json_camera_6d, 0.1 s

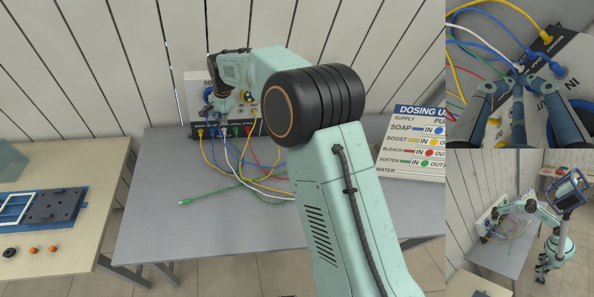R -6 -116 780, -3 45 89, -26 -87 43, 0, tips 0 -9 147, 8 2 147, -6 0 145. Base. Head -6 49. Camera 676, 0 -66 -75
{"arm": {"position": [-0.006, -0.116, 0.780], "rotation": [-0.966, 0.219, -0.139, -0.258, -0.865, 0.429], "gripper": 0.000, "thumb": [0.000, -0.009, 0.147], "index": [0.008, 0.002, 0.147], "middle": [-0.006, 0.000, 0.145]}, "base": [0.000, 0.000, 0.000], "head": [-0.102, 0.851]}

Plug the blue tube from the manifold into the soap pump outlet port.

{"arm": {"position": [-0.005, -0.115, 0.781], "rotation": [-0.966, 0.221, -0.138, -0.259, -0.864, 0.431], "gripper": 0.014, "thumb": [0.000, 0.007, 0.136], "index": [-0.012, -0.007, 0.131], "middle": [0.012, -0.007, 0.132]}, "base": [0.000, 0.000, 0.000], "head": [-0.103, 0.851]}
